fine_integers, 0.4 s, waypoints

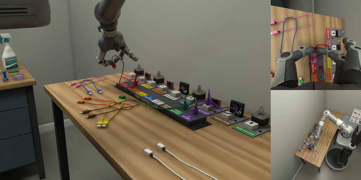R 557 273 116, 33 43 -84, 94 -18 28, 8, tips 0 -18 159, 30 95 176, 0 14 161, -30 103 173. Base. Camera -84 -749 378, 57 76 -31, 80 -60 -1
55728,27293,11610,-21718,-19421,-8513,810,0,-1765,15861,3034,9451,17624,0,1374,16079,-3034,10306,17334,0,0,0

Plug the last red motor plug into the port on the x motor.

67136,33374,11804,-19280,-16599,-9673,0,0,-527,15093,3034,9503,17549,0,-623,14868,-3034,10809,16972,-11,0,-2
